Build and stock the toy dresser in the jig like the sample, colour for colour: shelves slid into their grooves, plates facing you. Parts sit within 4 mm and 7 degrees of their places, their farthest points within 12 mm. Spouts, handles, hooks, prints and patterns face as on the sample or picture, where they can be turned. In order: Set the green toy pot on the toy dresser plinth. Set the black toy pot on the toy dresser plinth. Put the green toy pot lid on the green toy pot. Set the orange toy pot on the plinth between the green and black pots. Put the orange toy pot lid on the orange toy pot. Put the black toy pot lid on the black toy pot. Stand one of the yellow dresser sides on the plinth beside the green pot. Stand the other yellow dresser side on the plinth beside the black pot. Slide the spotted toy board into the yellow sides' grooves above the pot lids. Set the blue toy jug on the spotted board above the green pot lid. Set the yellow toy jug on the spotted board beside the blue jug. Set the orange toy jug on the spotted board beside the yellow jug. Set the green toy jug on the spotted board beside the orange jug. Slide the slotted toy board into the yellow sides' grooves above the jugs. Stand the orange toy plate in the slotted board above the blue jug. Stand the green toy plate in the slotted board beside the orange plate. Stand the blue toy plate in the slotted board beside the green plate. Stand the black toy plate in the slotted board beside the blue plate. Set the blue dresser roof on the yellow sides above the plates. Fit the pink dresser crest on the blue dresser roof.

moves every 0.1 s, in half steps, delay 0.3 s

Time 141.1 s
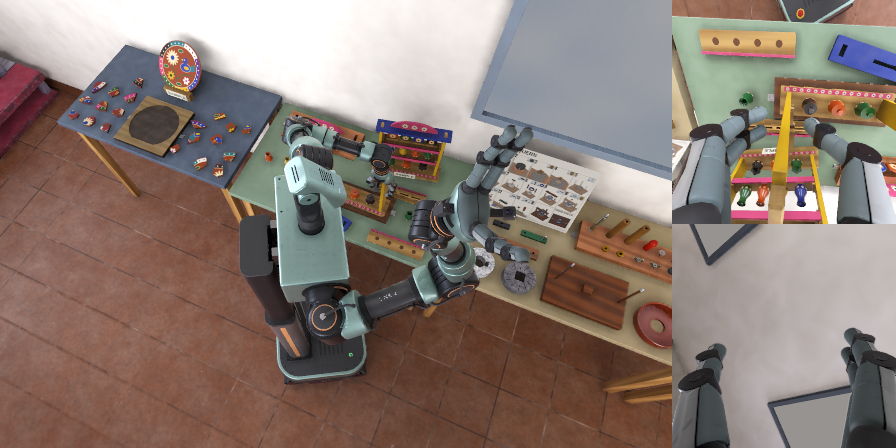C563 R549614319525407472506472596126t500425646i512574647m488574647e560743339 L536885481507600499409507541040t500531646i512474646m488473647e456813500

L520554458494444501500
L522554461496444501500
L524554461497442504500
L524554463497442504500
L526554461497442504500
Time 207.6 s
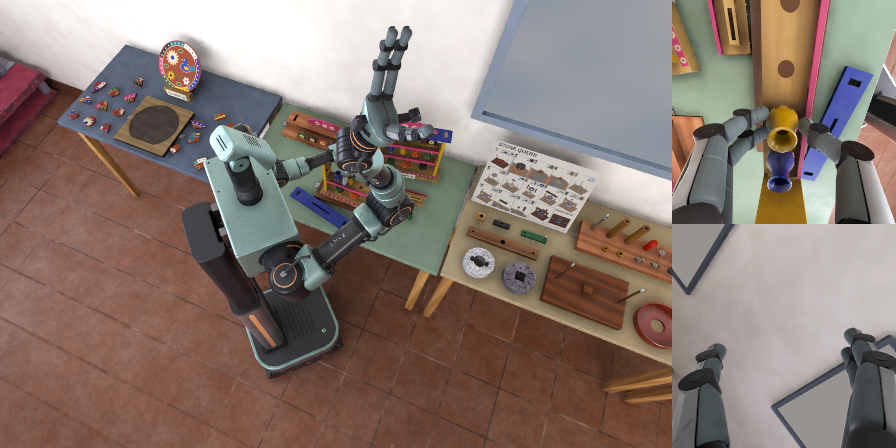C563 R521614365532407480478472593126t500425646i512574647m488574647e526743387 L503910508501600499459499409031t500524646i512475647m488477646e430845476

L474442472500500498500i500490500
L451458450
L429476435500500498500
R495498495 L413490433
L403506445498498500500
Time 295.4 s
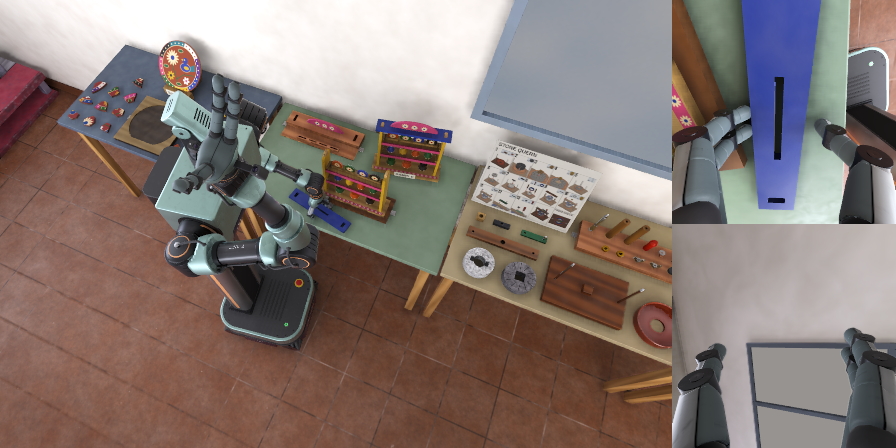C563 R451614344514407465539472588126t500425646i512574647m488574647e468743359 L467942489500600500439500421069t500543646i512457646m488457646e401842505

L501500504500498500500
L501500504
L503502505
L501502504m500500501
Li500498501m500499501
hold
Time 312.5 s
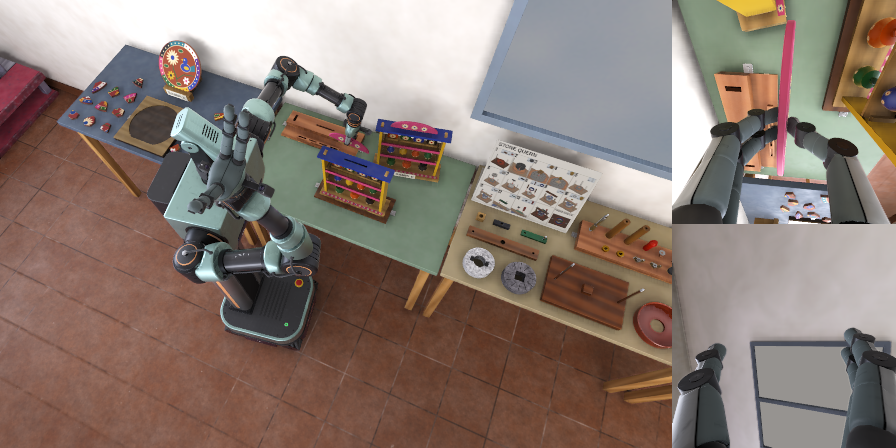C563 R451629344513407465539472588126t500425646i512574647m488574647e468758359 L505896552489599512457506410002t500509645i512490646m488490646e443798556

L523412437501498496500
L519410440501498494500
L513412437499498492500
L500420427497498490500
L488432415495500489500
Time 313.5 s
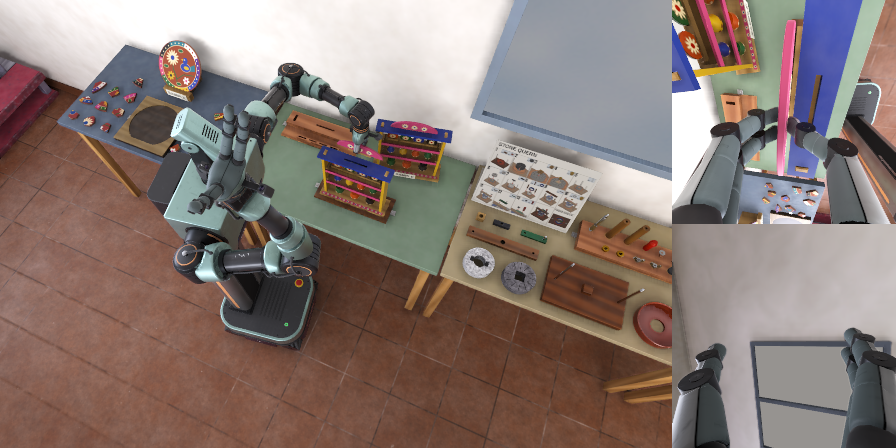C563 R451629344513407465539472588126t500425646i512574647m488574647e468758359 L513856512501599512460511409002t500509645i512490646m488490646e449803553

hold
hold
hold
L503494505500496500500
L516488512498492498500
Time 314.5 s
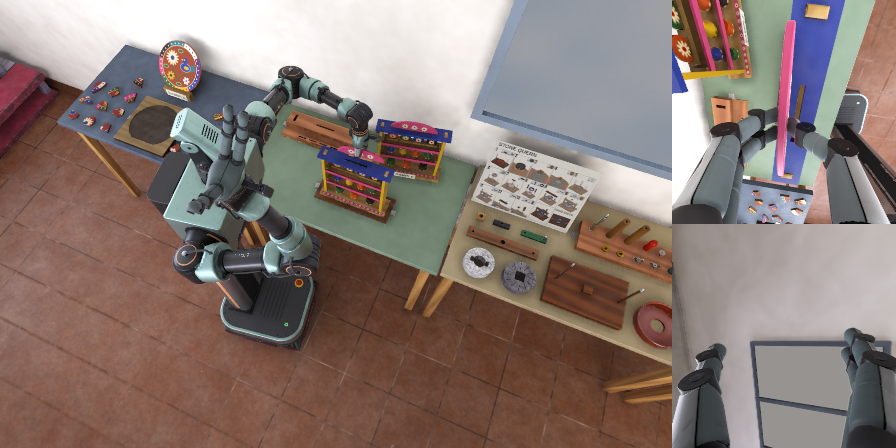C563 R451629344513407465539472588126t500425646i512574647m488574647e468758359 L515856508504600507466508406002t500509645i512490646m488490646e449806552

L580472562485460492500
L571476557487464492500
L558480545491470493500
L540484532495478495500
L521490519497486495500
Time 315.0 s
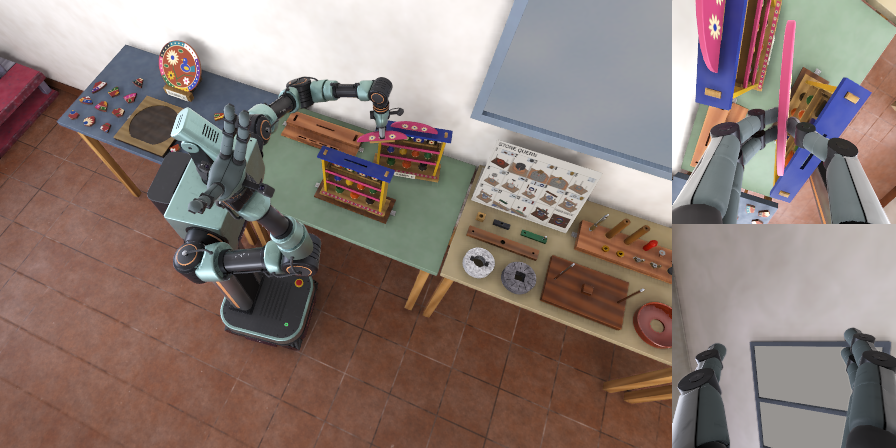C563 R451629344514407465539472588126t500425646i512574647m488574647e468758359 L536849523508600497500497400002t500509645i512490646m488490646e457813546

L509494507
L500494502500498498500
hold
hold
R496498497
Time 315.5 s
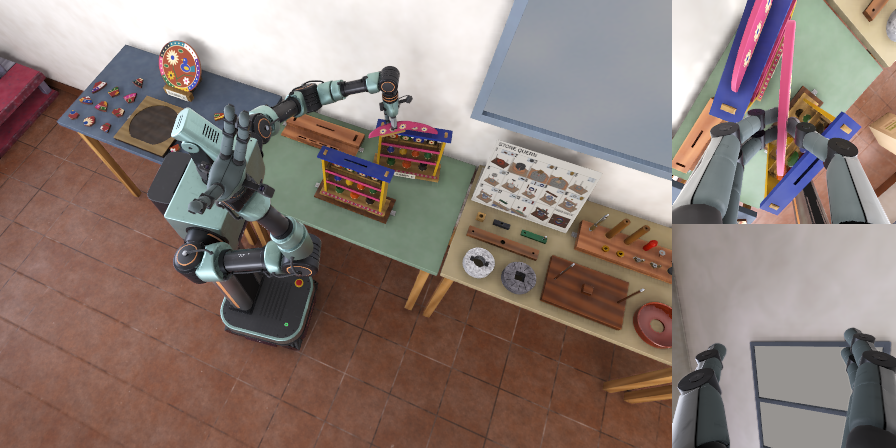C563 R451629344514407465539472588126t500425646i512574647m488574647e468758359 L546846531513599493517490402002t500509645i512490646m488490646e464815541

R496488497e500492500 L496488497e503494496
R494472497e500476500 L496472497e503478496
R492458497e500462500 L496454499e505464497
R492450497e498454500 L494446499e507458495
R492452497e498456500 L494448499e507460495
R495456495e500460500 L496454497e505462495
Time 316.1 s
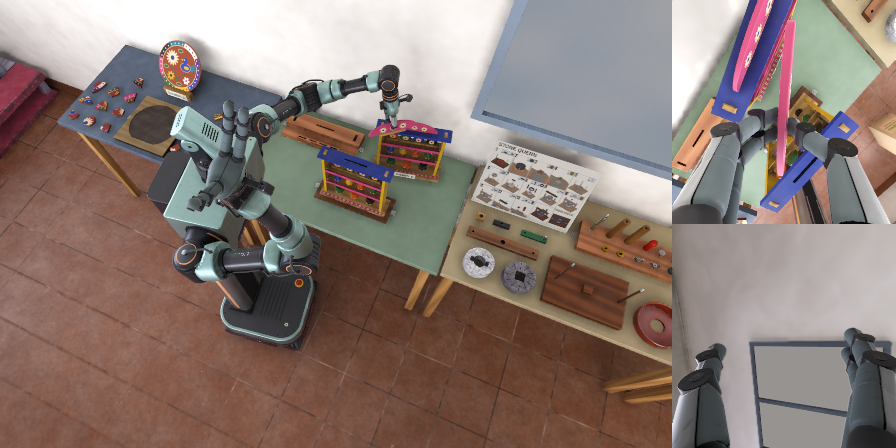C563 R451626344514407465539472588126t500425646i512574647m488574647e468755359 L546843531513599493517490402002t500509645i512490646m488490646e464813541

R497468495e504470501 L496466497e501466496
R498482498e506484503 L498480498e501476496
hold
L496498499
hold
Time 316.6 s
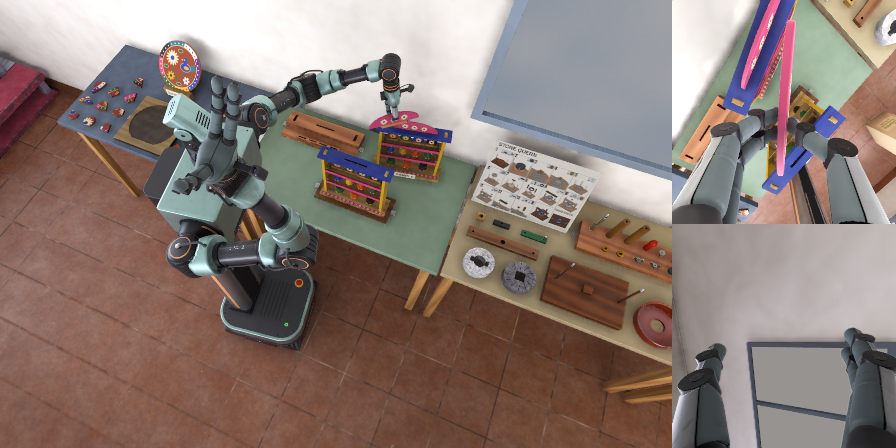C563 R451614344513407465539472588126t500425646i512574647m488574647e468743359 L546831531513599493517491402002t500509645i512490646m488490646e464801541

hold
L489500492502504500500
L480506485504508503500
L468516473507514505500
L455526463509520505500
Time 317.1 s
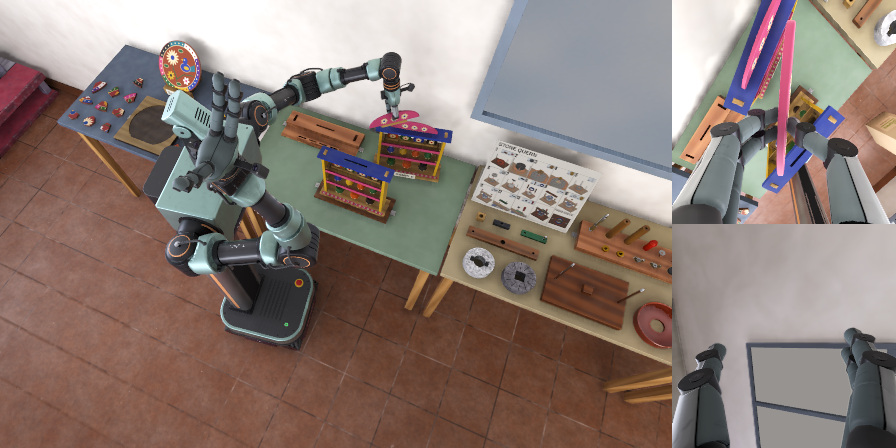C563 R451614344514407465539472588126t500425646i512574647m488574647e468742359 L546831531513599493517490402002t500509645i512490646m488490646e464800541

L440536451511528506500
L431540446513532508500
L425542445513534508500
L425542447511534506500
L425546449511534506500
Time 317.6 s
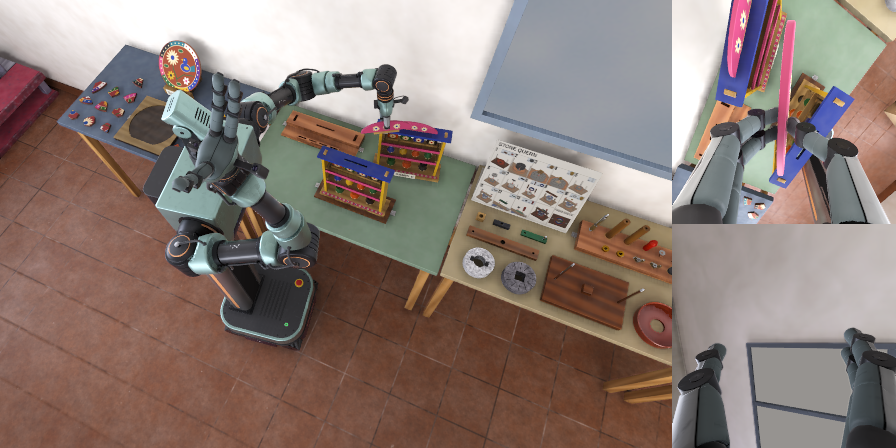C563 R451614344513407465539472588126t500425646i512574647m488574647e468742359 L537837523508600498502498400002t500509645i512490646m488490646e458801544

L426548451510532503500
L431546458506528501500
L442538469504522501500
L460530482502514500500
L479522489500508500500
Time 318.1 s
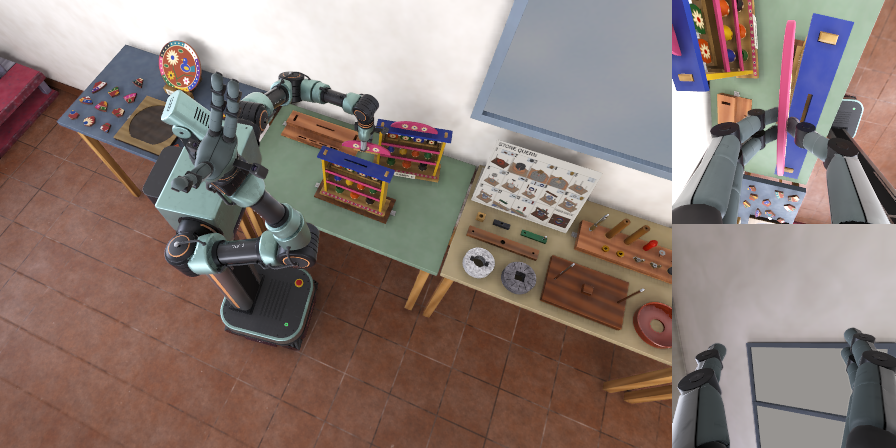C563 R451614344513407465539472588126t500425646i512574647m488574647e468742359 L518850509504600508471509405002t500509645i512490646m488490646e449805546

L492510497t500479488i500519491
hold
L498498500
hold
hold
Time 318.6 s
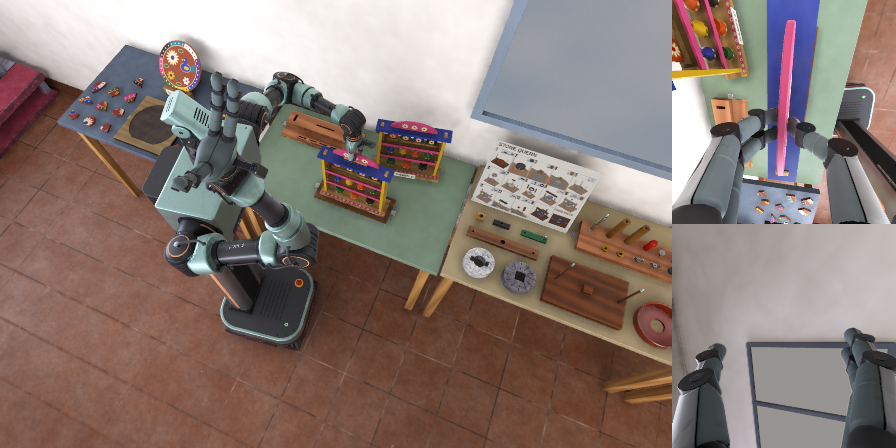C563 R451614344513407465539472588126t500425646i512574647m488574647e468742359 L509858505505599510459511409002t500509645i512490646m488490646e443807547

L496502499
L498508500500498498500
L498512500
L498510498
L496506497
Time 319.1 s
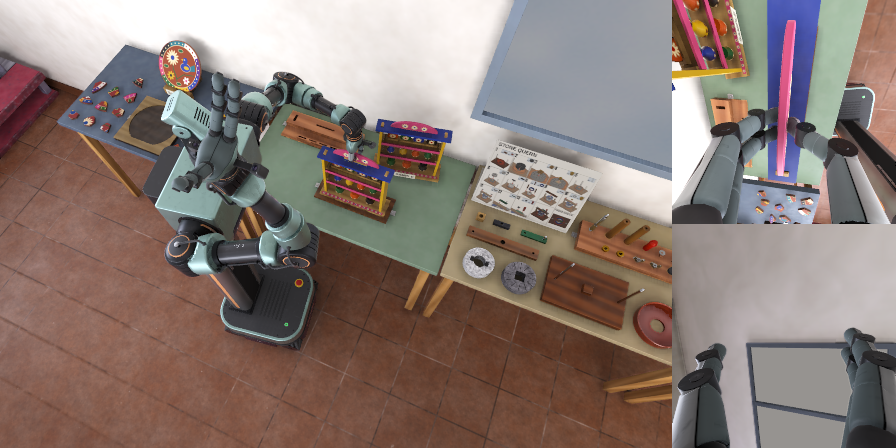C563 R451614344514407465539472588126t500425646i512574647m488574647e468742359 L509858505505599510459511409002t500509645i512490646m488490646e443807547

L496504499
hold
hold
hold
L498504498
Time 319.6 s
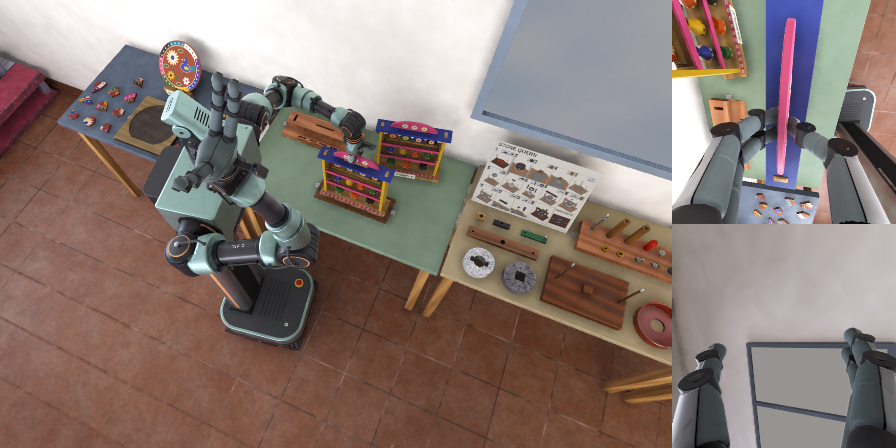C563 R451614344513407465539472588126t500425646i512574647m488574647e468742359 L509861505506599510460511409002t500509645i512490646m488490646e442810546

L496510497
L496512499
L496508499
L496506499
hold
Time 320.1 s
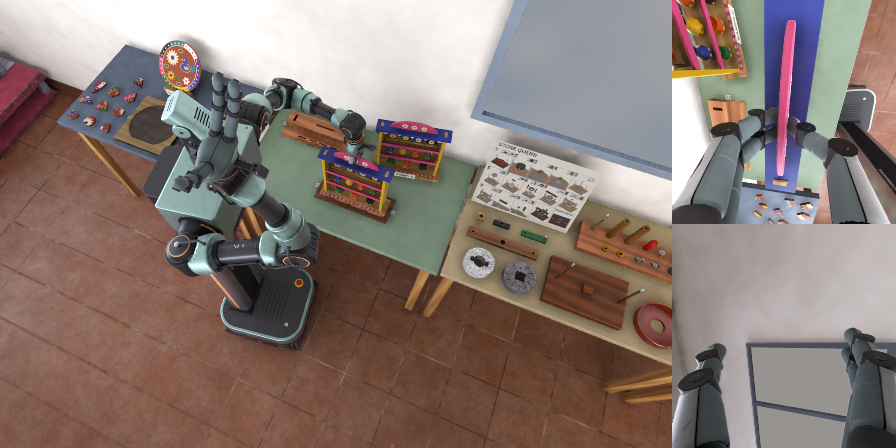C563 R451614344514407465539472588126t500425646i512574647m488574647e468742359 L510863505506599510460511409002t500509645i512490646m488490646e441812545

L498500500
L498496500
L498496500
hold
hold
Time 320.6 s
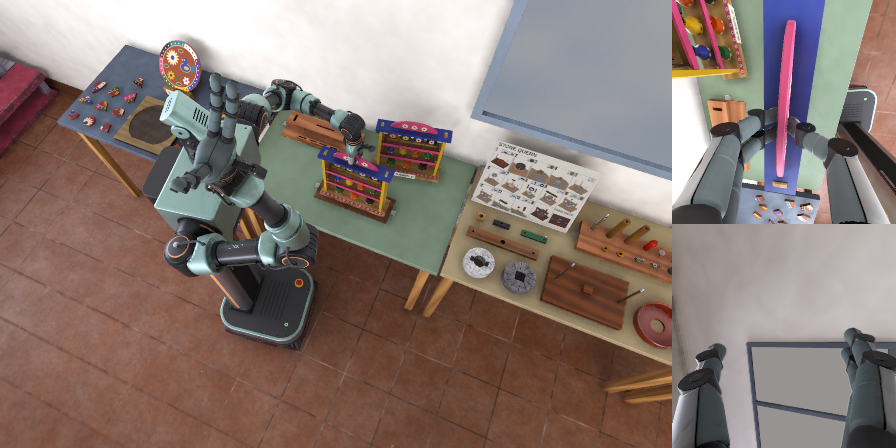C563 R451614344513407465539472588126t500425646i512574647m488574647e468743359 L509863505506599510460511409002t500509645i512490646m488490646e441813544

hold
hold
Lt500484492i500514493m500515493
L498496500t500494498i500505498m500505498
Lt500501500i500499500m500499500
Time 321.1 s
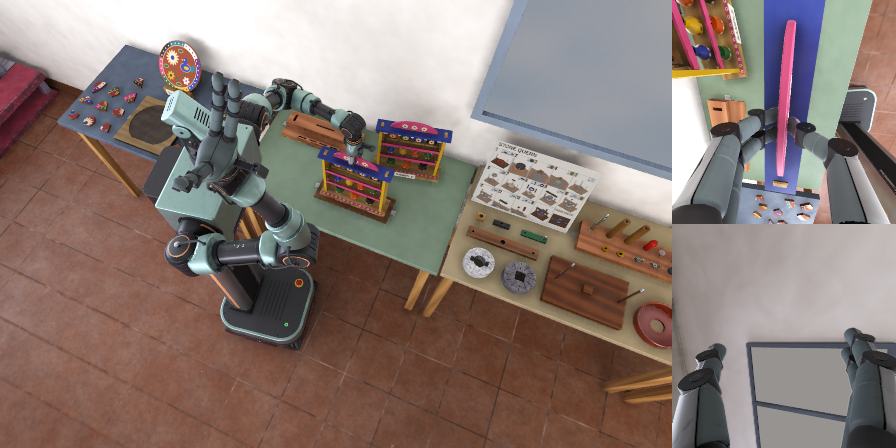C563 R451614344513407465539472588126t500425646i512574647m488574647e468742359 L510863505506599510460511409002t500509645i512490646m488490646e441812545

L496494499t500502500i500498500m500498500
L496482497t500503499i500497500m500497500
L496470497t500503500i500496500m500496500
L501456494500502498500t500513500i500488500m500488500
L508452489499506496500t500520500i500481500m500481500
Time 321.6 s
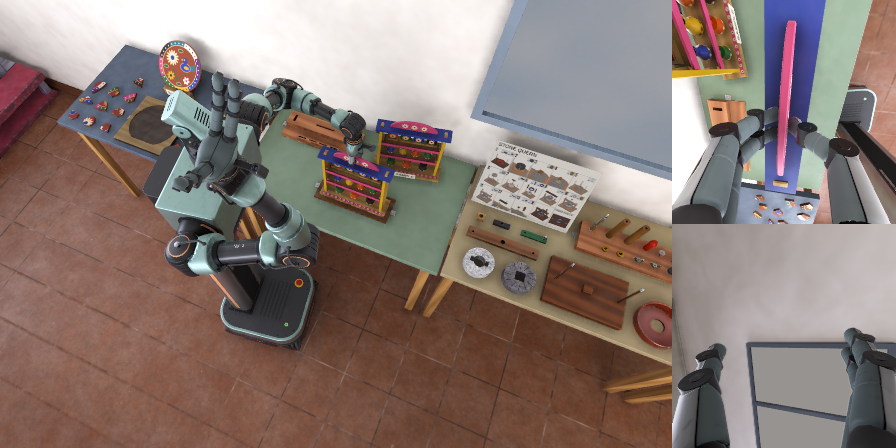C563 R451614344513407465539472588126t500425646i512574647m488574647e468742359 L510863505506599510460511409006t500512645i512489647m488488647e441812545

L526472473497514492500t500526500i500476500m500476500
L547496454496520487500t500527500i500472500m500472500
L560516438494526485500t500528500i500471500m500471500
L565524429494528485500t500527500i500474500m500471500
L568528421498530488500t500529499i500476500m500476500
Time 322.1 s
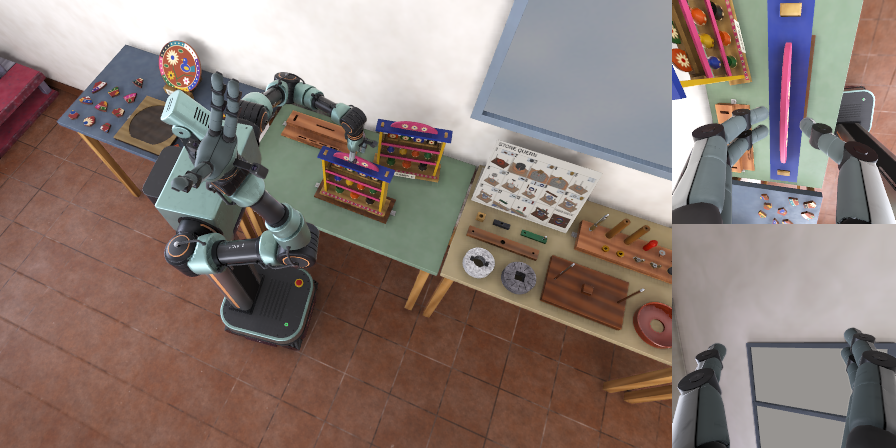C563 R451614344513407465539472588126t500425646i512574647m488574647e468742359 L513854502510599508456512411042t500530645i512471647m488471647e445810545

L566530419501530490500t500520500
L559536416505528495500t500510500i500489500m500489499
L551540412508526501500t500503500i500493499
L542546405510524512500
L532548404514522518500
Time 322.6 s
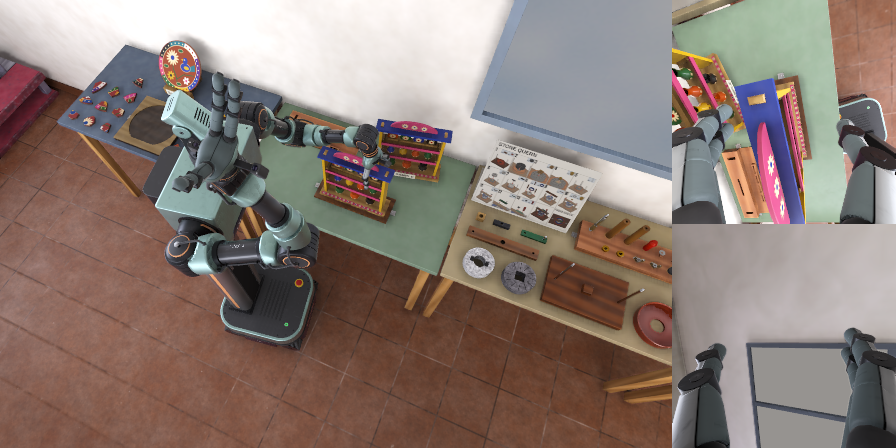C563 R451614344514407465539472588126t500425646i512574647m488574647e468742359 L531861483521598500436514425123t500572646i512433647m488432647e452836511

L524552404517520523500
L515550409518516527500
L508546416518514527500
L503540424519514523500
L498536431517514519500
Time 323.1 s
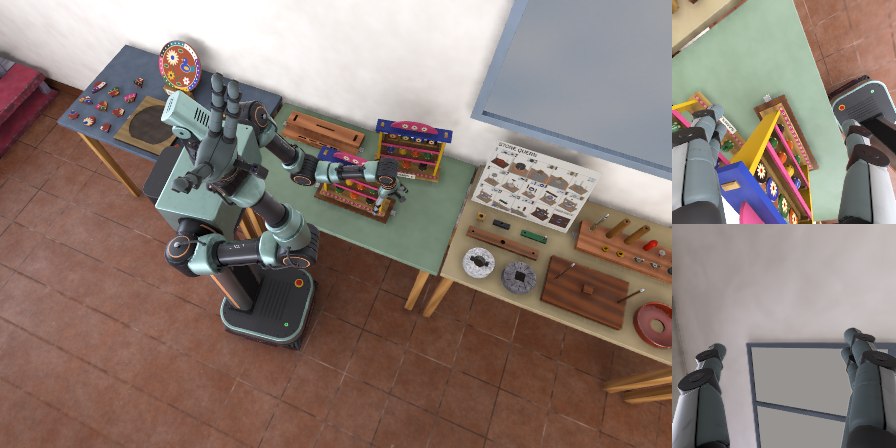C563 R451614344514407464539472588126t500425646i512574647m488574647e468742359 L542873461512599505421512440126t500575646i512426646m488426646e462838474

L493530436514512516500
L493524452510508512500
L492514471507506507500
L492506485
L494500497500502500500
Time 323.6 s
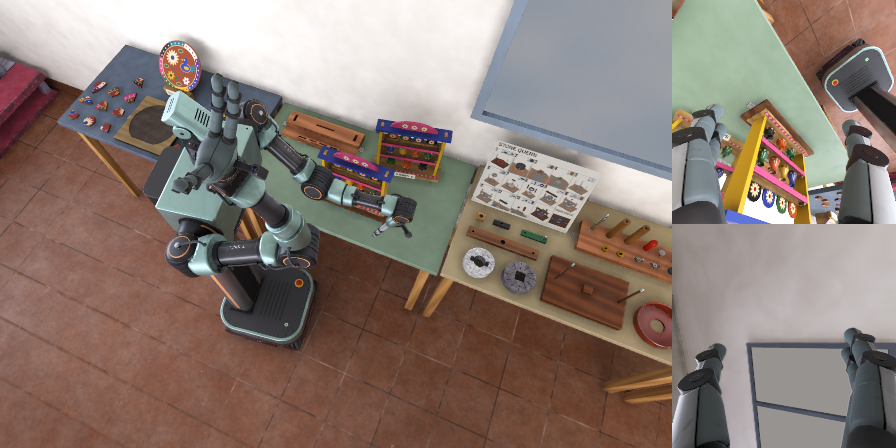C563 R451614344513408464539472588126t500425646i512574647m488574647e468742359 L543885438490597523411501454126t500576646i512426646m488426646e474824453

hold
hold
L498498502
hold
hold
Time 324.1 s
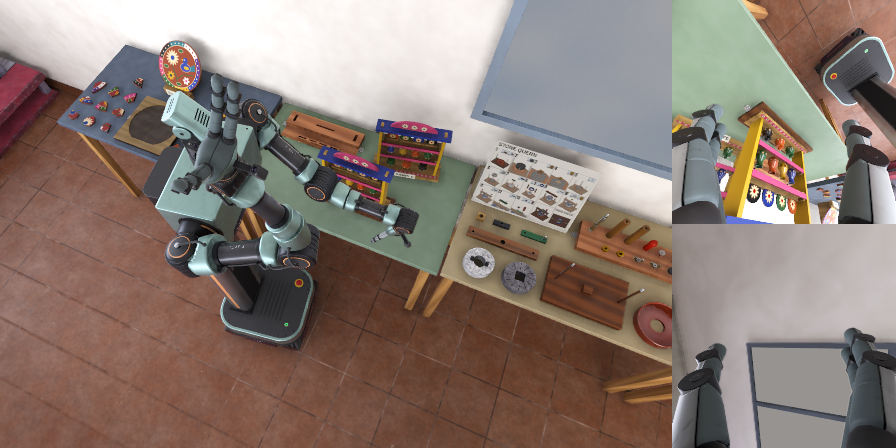C563 R451614344513407465539472588126t500425646i512574647m488574647e468742359 L542887434487596527410500457126t500576646i512426646m488426646e477819450

hold
hold
hold
hold
hold
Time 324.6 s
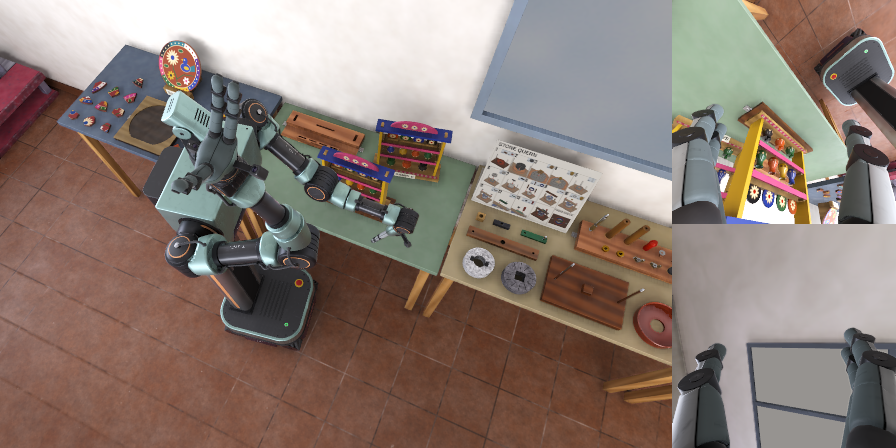C563 R451614344513407465539472588126t500425646i512574647m488574647e468742359 L542887434487596526410500457126t500576646i512426646m488426646e477819450

hold
hold
hold
hold
hold
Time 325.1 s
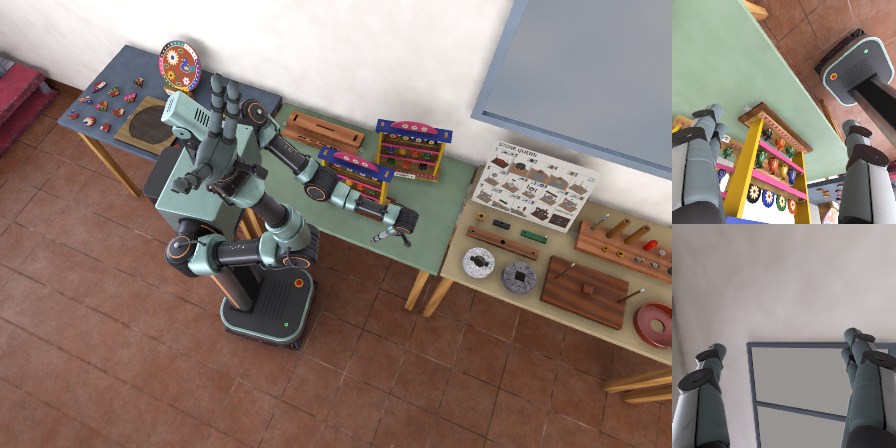C563 R451614344513407465539472588126t500425646i512574647m488574647e468742359 L542887434487596526410500457126t500576646i512426646m488426646e477819450

done
